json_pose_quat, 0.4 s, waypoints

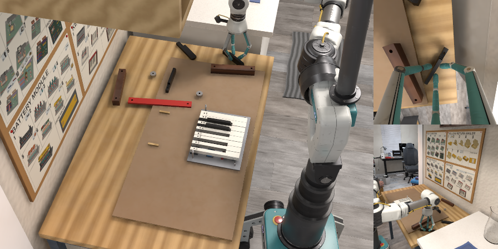R 283 -573 26, 0 0 -100, -76 -64 0, 25, tips 0 -19 200, 17 9 200, -16 9 200. Base. Camera 419 1043 1513, 3 -64 -77, -100 -3 -1
{"arm": {"position": [0.283, -0.573, 0.026], "rotation": [0.001, -0.907, 0.422, 0.001], "gripper": 0.025, "thumb": [0.000, -0.019, 0.200], "index": [0.017, 0.009, 0.200], "middle": [-0.016, 0.009, 0.200]}, "base": [0.000, 0.000, 0.000]}

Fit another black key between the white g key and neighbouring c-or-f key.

{"arm": {"position": [0.283, -0.573, 0.027], "gripper": 0.013, "thumb": [0.000, -0.012, 0.200], "index": [0.010, 0.006, 0.200], "middle": [-0.011, 0.006, 0.200]}}
